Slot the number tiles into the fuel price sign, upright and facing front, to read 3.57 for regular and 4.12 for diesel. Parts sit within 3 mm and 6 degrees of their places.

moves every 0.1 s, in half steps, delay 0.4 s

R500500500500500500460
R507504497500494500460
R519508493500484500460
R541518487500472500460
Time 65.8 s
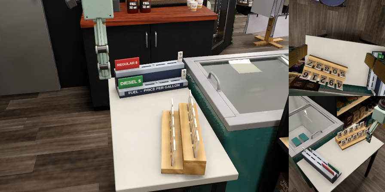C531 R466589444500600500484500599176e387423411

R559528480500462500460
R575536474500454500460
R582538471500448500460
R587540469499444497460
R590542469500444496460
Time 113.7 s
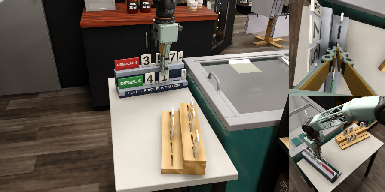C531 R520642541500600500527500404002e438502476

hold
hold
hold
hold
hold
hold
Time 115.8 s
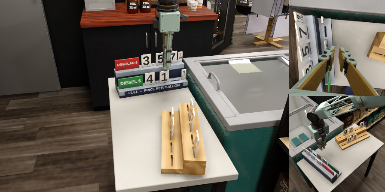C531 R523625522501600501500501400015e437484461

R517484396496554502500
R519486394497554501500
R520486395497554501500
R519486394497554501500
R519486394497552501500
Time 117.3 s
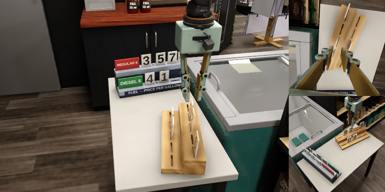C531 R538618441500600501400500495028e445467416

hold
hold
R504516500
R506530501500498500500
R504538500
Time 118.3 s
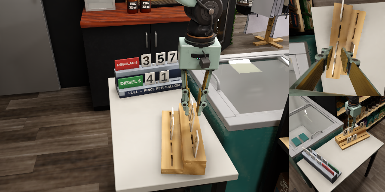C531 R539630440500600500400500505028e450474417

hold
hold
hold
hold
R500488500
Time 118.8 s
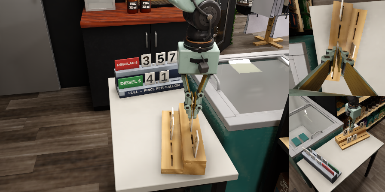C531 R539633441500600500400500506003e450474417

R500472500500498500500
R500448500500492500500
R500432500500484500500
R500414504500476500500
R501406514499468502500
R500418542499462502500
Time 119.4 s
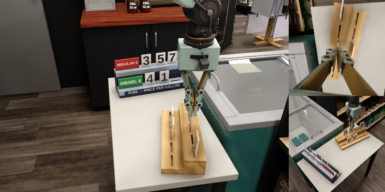C531 R539627441500600500400500503002e447471417

R497440569499458502500
R497464592499456502500
R498482607500456500500
R498498614502456501500
R496506613502456501500
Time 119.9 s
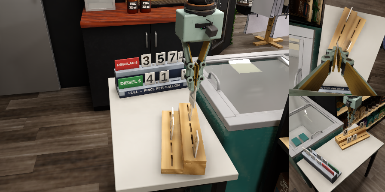C531 R538605449500600500404500471002e439462419

R497512611503456499500
R497516611503456499500
R496518610503456499500
R498520609503456499500
R497518608503456499500
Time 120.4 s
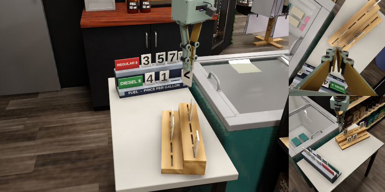C531 R537603479499600499425499434002e440470436

R498518609504456498500
R496518610504456498500
R497520608503456499500
R497522608503456499500
R499526608503456499500
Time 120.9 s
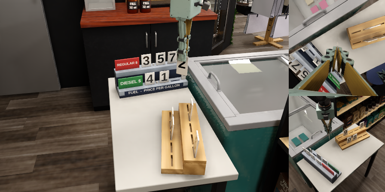C531 R536607509499600499459498409002e441483454

R499536596504458498500
R499550582504458498500
R499562551503462499500
R501568522503468499500
R502562504506478499500
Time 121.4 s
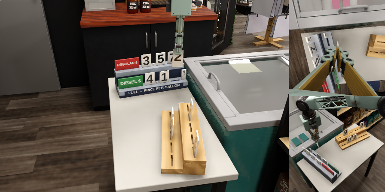C531 R535614538499600498500498400002e442504471

R501542498506486499500
R502522497
hold
hold
R498510499
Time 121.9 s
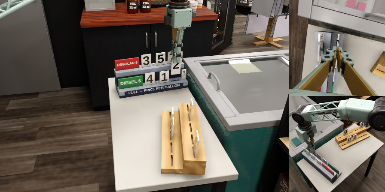C531 R535629545500600500527500404002e444514476

R497522498
R498526499
R500520500
R500518500500502500500
R500520500
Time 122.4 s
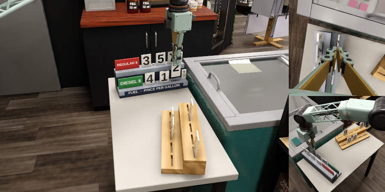C531 R535633545500600500527500404002e444514476

R500522500
R500522500
R500520500
R500514500
hold
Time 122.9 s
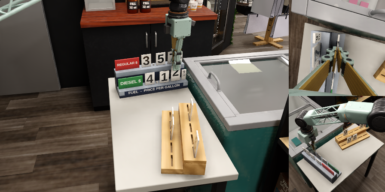C531 R535638545500600500526500404003e445517477

R500502500
hold
hold
R500500500500500500510
R500500500500500500509
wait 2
R499494502
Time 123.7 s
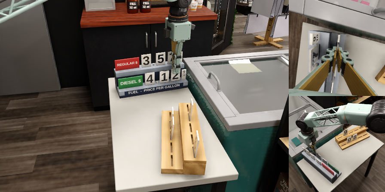C531 R535642545500600500526500404002e446519477

R500480500
R500458500
R499440502
R499422502
R500406500
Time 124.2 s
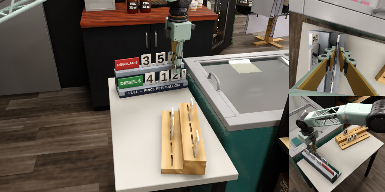C531 R535641545500600500526500404015e445518477

R501396498499500502540
R500394500499500502540
R500400500499500502540
R498404499497500501540
R500422500497500501540
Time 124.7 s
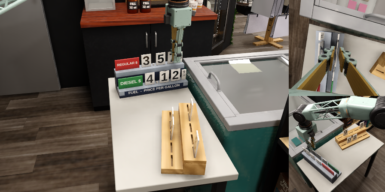C531 R535620545501600501526501404015e442507475

R500448500499500502540
R500472500499500502540
R500490500499500502540
R499500502499500502540
R500504500500500500540
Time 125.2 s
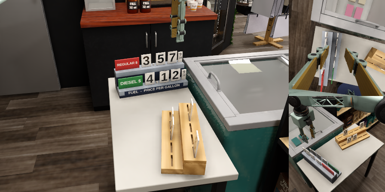C531 R535595545501600500526500404060e440502473

R500500500500500500540
R500500500500500500540
R500502500500500500538
hold
hold
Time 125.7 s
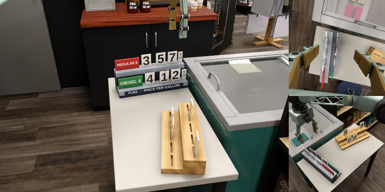C531 R534592545500600500526500404131e440503474

hold
hold
hold
hold
hold
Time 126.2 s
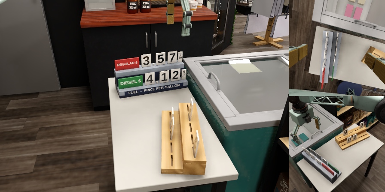C531 R535593545500600500526500404176e440502473

hold
hold
hold
hold
hold
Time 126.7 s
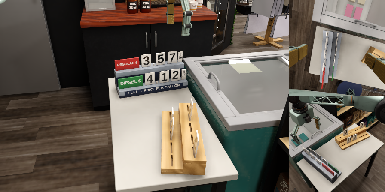C531 R535593545500600500526500404176e440502473

hold
hold
hold
hold
hold
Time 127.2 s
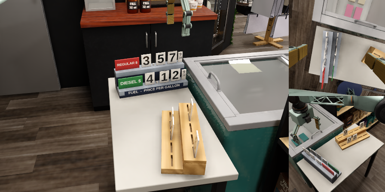C531 R535593545500600500526500404176e440502473

done
